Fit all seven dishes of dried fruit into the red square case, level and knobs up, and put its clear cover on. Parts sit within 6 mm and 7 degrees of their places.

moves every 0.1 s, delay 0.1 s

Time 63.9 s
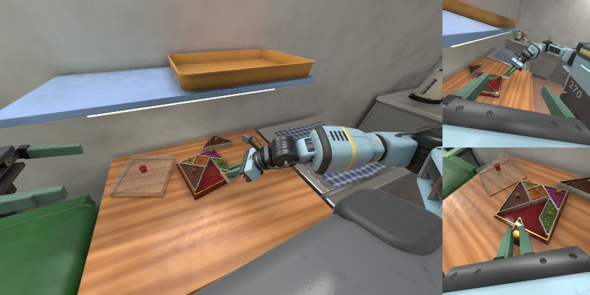C541 R504610340433569527538500593013e614554308 L432552293587523544546495411110e374588211

R484499523500520501500
R485500523500519500500
R485500523500519500500
R485500522500520500500e471507517
R485500522500519500500
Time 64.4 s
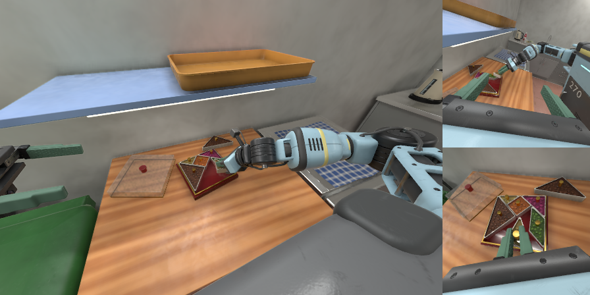C541 R496610353446568549568500573013e601560316 L432552293587523544546495411110e374588211

R485500522500519500500
R486503520499518501500
R487504518500516500500
R490506514500512500500
R494508509500508500500
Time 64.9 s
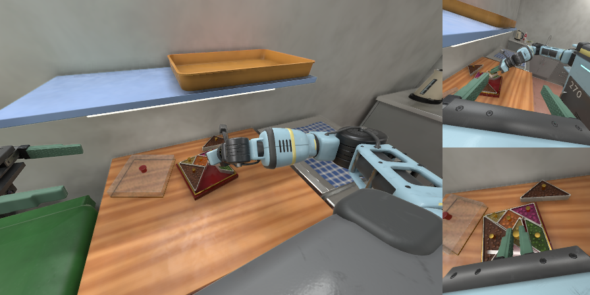C541 R489611362462568563586500551013e587564322 L432552293587523544546495411110e374588211

R498508504500504500500
R499505501
hold
hold
hold
R500505500500501500500
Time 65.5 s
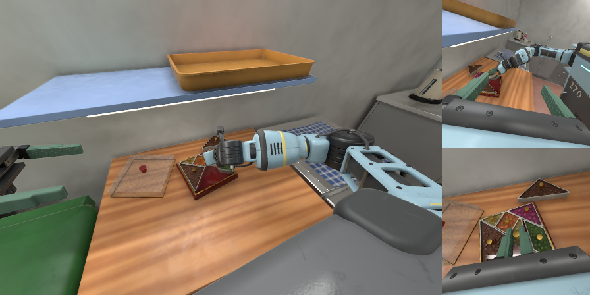C541 R488614364466568565588500547013e583566323 L432552293587523544546495411110e374588211

R500510500
R499515500
R499516500
R499516501e497505500
R499514503e497503500
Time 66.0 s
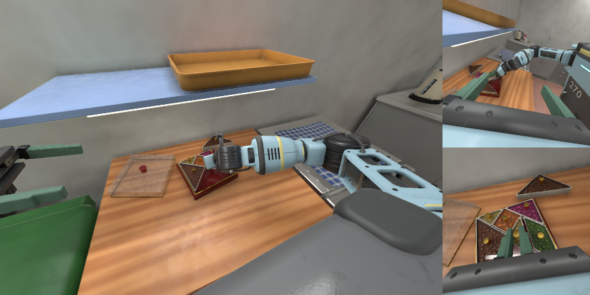C541 R488619364466568565589500546013e582569322 L432552293587523544546495411110e374588211

R499510507
R500509509500501500500
R500508508
R500507506
R499505503
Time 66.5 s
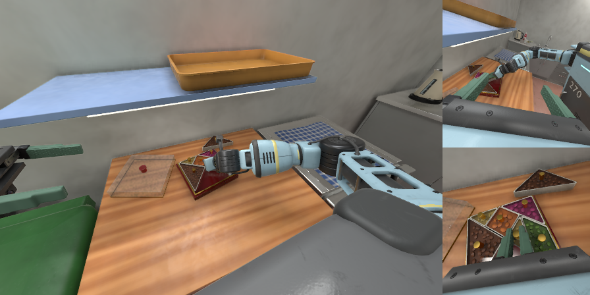C541 R487626368467568565589500545013e580571322 L432552293587523544546495411110e374588211

R500503501
hold
hold
hold
R501501500500500500513
hold
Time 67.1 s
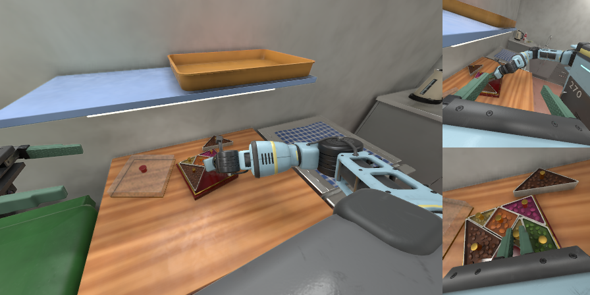C541 R487627368467568565589500545013e580572322 L432552293587523544546495411110e374588211

hold
R499499500
R500496499
R500490498
R502480498500499500500
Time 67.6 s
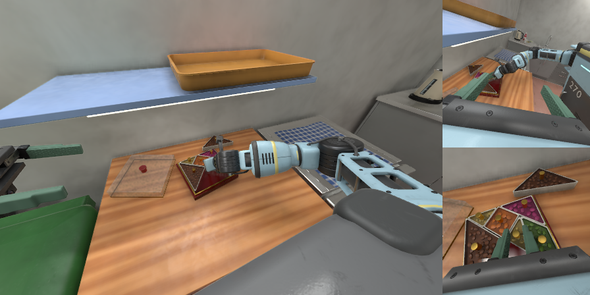C541 R487625368467568565589500545026e580571322 L432552293587523544546495411110e374588211

R505470499
R507469509501497500503e511480502
R508477523502495501500
R510489537502494501504
R509499546502492501500
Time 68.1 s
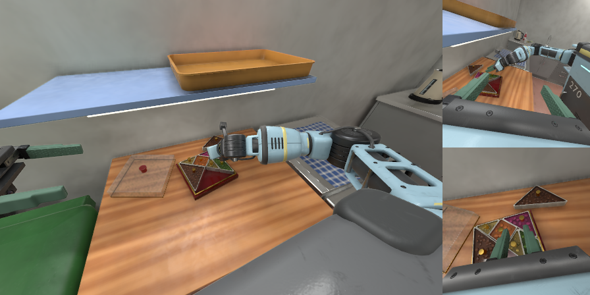C541 R491613377462567564586500551033e586564322 L432552293587523544546495411110e374588211

R509506551502491502503
R509508551502491502500e494495503
R509507549502492502503e489493505
R508506545502492502500e485494505
R506506536502494502500e484497505
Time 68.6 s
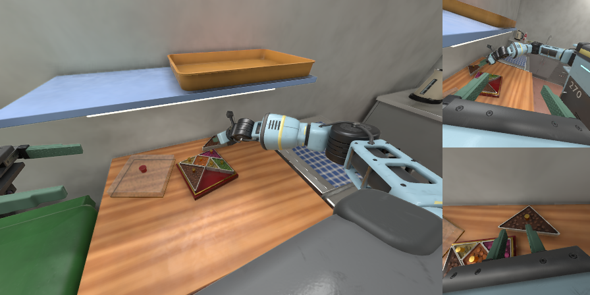C541 R496616401451564560578501563039e583561323 L432552293587523544546495411110e374588211

R505503525502496501500
R503503514
R501500507501499500500
R500501502
hold
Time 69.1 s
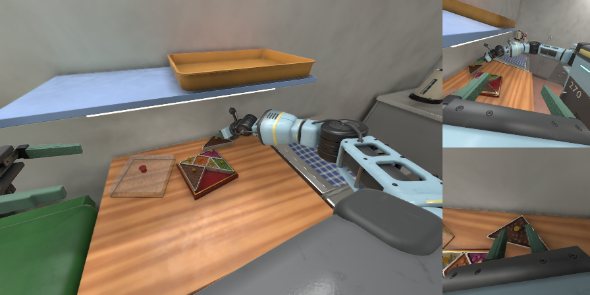C541 R498617410447562558574500567039e578561325 L432552292587523544546495411110e374588211

hold
R496505503
R492511507
R488518511
R486522514
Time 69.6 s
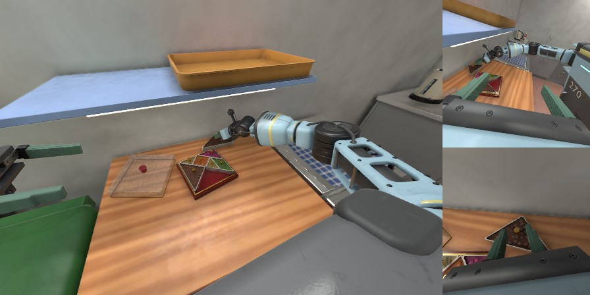C541 R495620413447562558574500567039e574562325 L432552292587523544546495411110e374588211

R489522510
R495517505
R500510502
R501505500
R500502500
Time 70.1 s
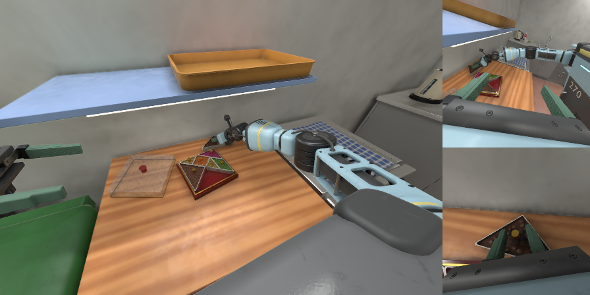C541 R492629416447562558574500567039e563570325 L432552292587523544546495411110e374588211

hold
hold
R500502500499500500461
hold
hold
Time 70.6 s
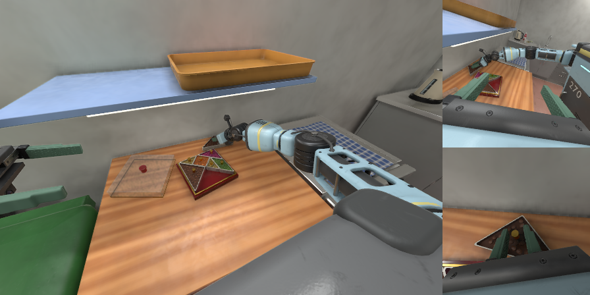C541 R492629417447561558574500567023e563570325 L432552293587523544546495411110e374588211

hold
hold
hold
R500495499
R500488499
R500474498
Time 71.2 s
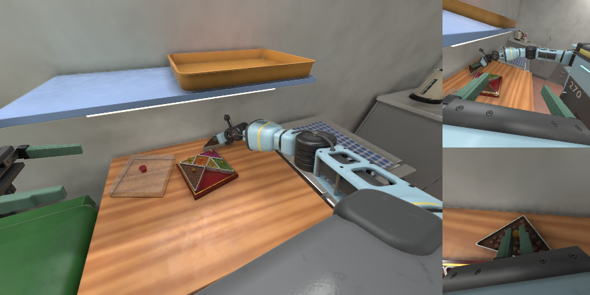C541 R492628416447562558574500567014e564569325 L432552292587523544546495411110e374588210

R499464492500499500500
R499462482500498500500
R499467471500496500500
R498478460500495500500
R497488453500495500500
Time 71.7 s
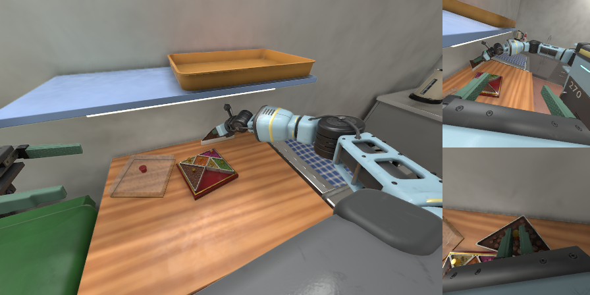C541 R491611407445562556572500570014e575558326 L432552292587523544546495411110e374588211

R497496449500494500500e530497492
R497499448500494500500e527500491
R497501448500494500500e524503491
R497501448500494500500e521505491
R497501448500494500500e518505491
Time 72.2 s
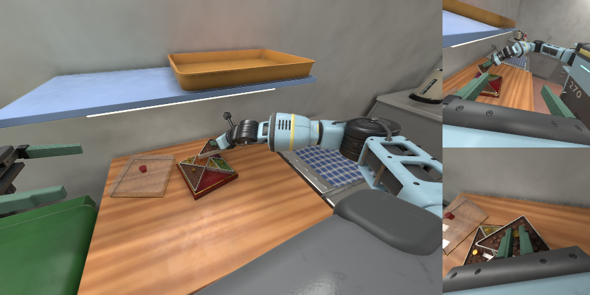C541 R490609380440562551564500577014e590557322 L432552292587523544546495411110e374588211

R496500449500494501500e516505492
R497503452500494500500e512506493
R498506458500495500500e509507494
R498506471500496500500
R499510483
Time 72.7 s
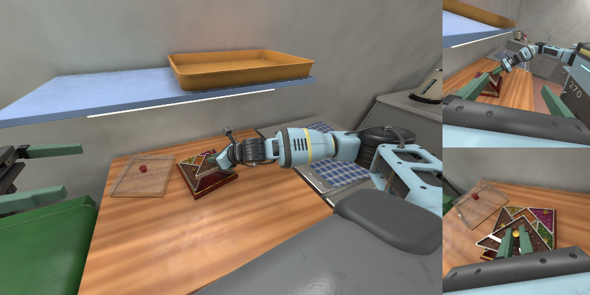C541 R488611354435562544556500583014e598561318 L432552293587523544546495411110e374588211

R499507493
R499504497
R499502499
hold
hold
R500506500
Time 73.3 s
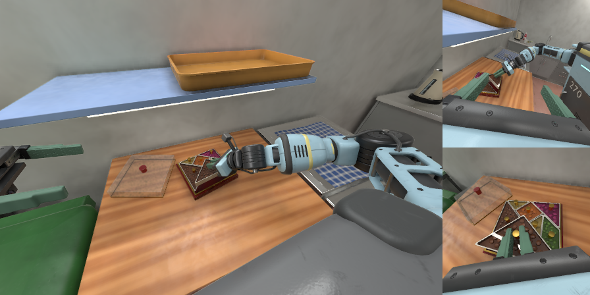C541 R488614352435562544555500583014e598563317 L432552293587523544546495411110e374588211

R499512499
R498516499
R499518500
R500518500
R500516500
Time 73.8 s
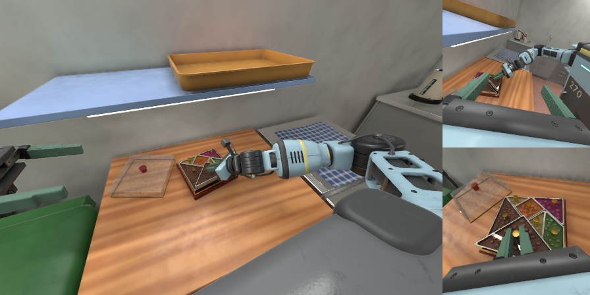C541 R487620351435562544555500583014e597567317 L432552293587523544546495411110e374588211

R500514500
R500512499
R501508499
R501504500
Re500497502
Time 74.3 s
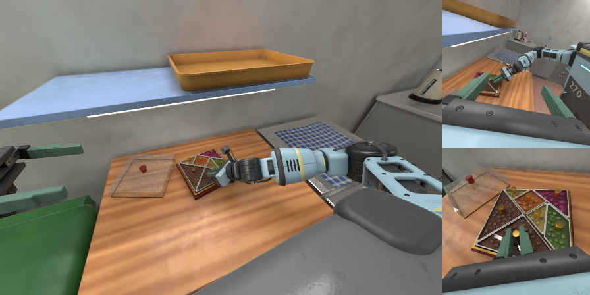C541 R487627351434562543555500583014e596571316 L432552293587523544546495411110e374588211

R500501501
hold
hold
hold
R500501500501500500512
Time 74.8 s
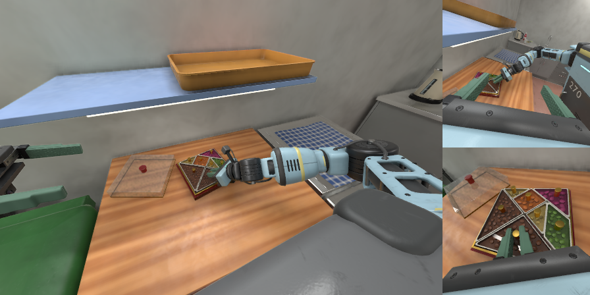C541 R487627351434562543555501583014e596570316 L432552293587523544546495411110e374588211

hold
hold
hold
R500500500
R501495499
R502486498
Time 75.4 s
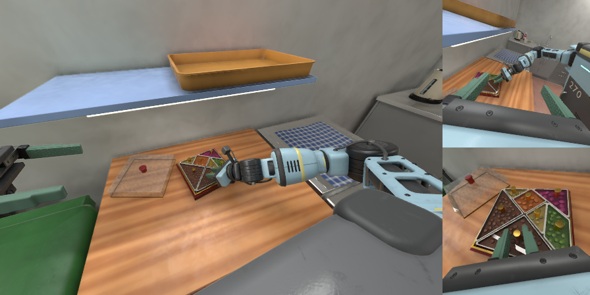C541 R488627351434561544555500583026e597570316 L432552293587523544546495411110e374588211

R501473497
R497466496500499500505
R483470497e488485509
R467479499499499500505e472490515
R454490501e458499517
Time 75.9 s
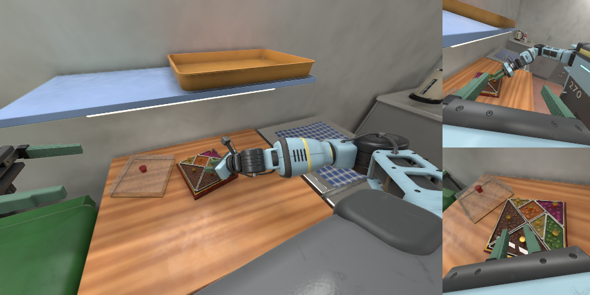C541 R485614350434561543555500584031e596564318 L432552293587523544546495411110e373588211

R448499503500500500505e451506516
R446502503500500500500e448507513
R447502503500500500505e447506509
R446500503500499500500e447504505
R446502502500499500505e447503501
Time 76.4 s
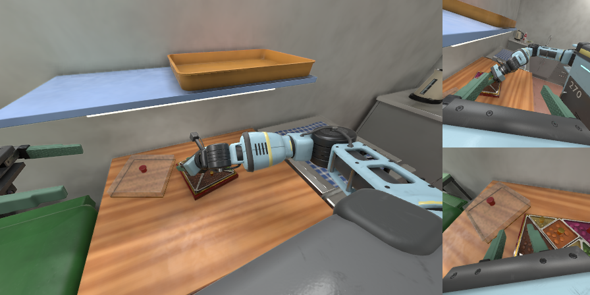C541 R455613351434562542554500584046e565566326 L432552293587523544546495411110e374588211

R446502502e447502498
R447502503500500500504
R451503503
R457501502500499500500
R469502501
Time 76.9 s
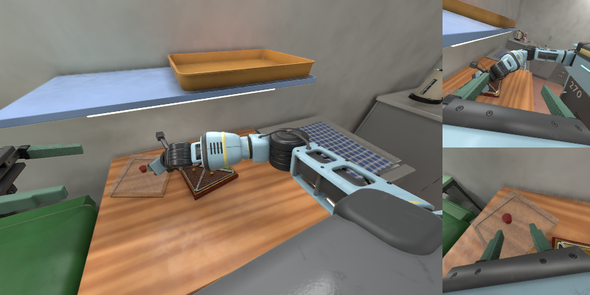C541 R429613353433562542553500585055e542567324 L432552293587523544546495411110e374588211

R481501502
R490501501
R495500501
hold
hold
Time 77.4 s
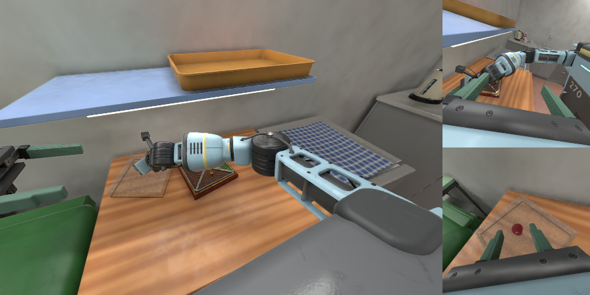C541 R419614353433562541552500585055e531567320 L432552293587523544546495411110e374588211

hold
R496505502
R491511505
R486518508
R484522510
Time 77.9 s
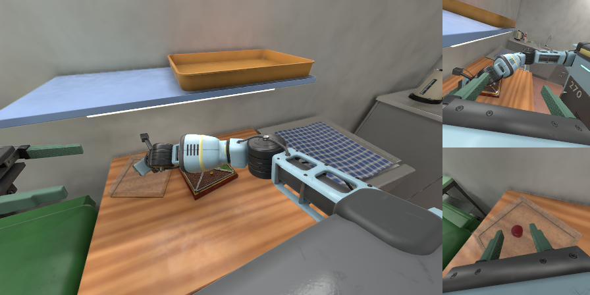C541 R415618356433562541552500585055e526569318 L432552293587523544546495411110e374588211

R488521506e481506489
R495517503
R499509502
R500505500
hold
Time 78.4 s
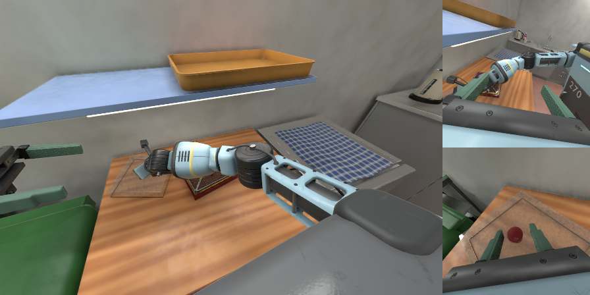C541 R412625357433562541552500585055e521572314 L432552293587523544546495411110e374588211

R500501500
hold
R500501500500500500460
R500501500499500500460
R500501500499500500460
R500501500500500500461
hold
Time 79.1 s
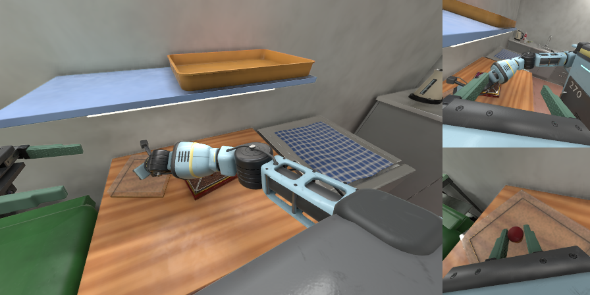C541 R412625357433562541552500585029e520572314 L432552293587523544546495411110e374588211

hold
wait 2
R500495500
R501488500
R502474501
R506465500500499500500
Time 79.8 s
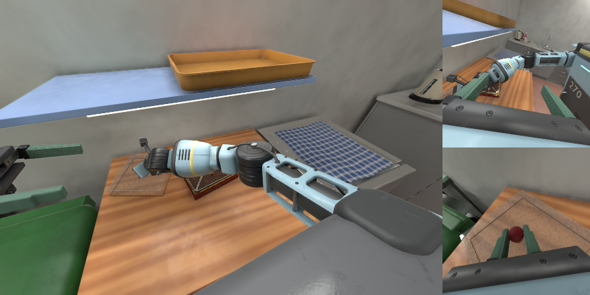C541 R413620357433562541552500585029e522569316 L432552293587523544546495411110e374588211

R517463501500496500500
R527467502500493501500
R538478503500490501500e546482520
R545489503500488500500
R549497504500488500500
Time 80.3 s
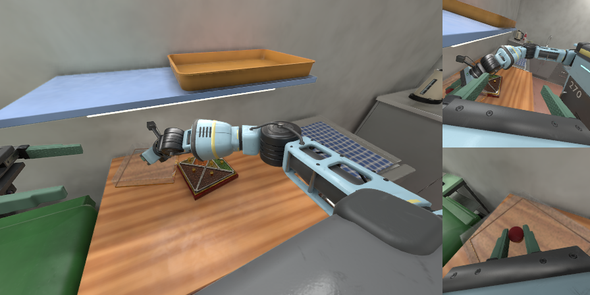C541 R426607358429561533542500591029e537561323 L432552293587523544546495411110e374588211

R550500504500488500500
R550502503501488500500
R550501503501487500500
R550502503500487500500
R550501504500488501500
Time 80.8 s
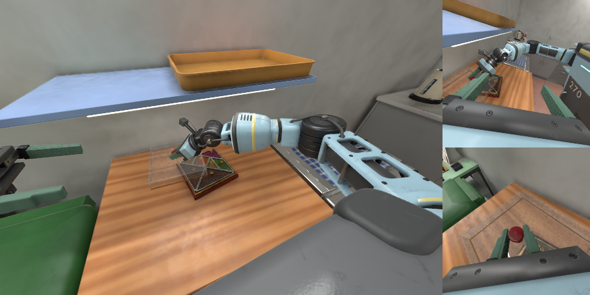C541 R453607360423562516521500598029e564558327 L432552293587523544546495411110e374588211

R550502504500488501500
R549502504500488500500
R540508503500490500500
R529513503500493500500
R516515502500496500500
